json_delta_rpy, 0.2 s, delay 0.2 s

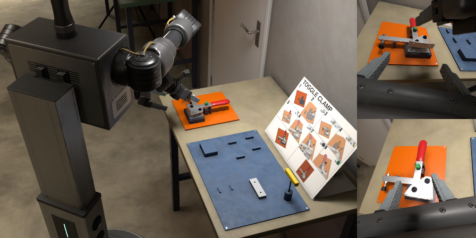R 531 -229 997, 64 -38 -67, -53 -85 -1, 60. L 489 -105 965, 43 -81 -40, -88 -47 0, 105. Camera -900 -822 2086, 71 33 -62, 41 -91 -2

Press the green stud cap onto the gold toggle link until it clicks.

{"right": {"position": {"x": -7.5, "y": 6.3, "z": 8.3}, "rotation": {"roll": 0.1, "pitch": 0.2, "yaw": -0.1}}}
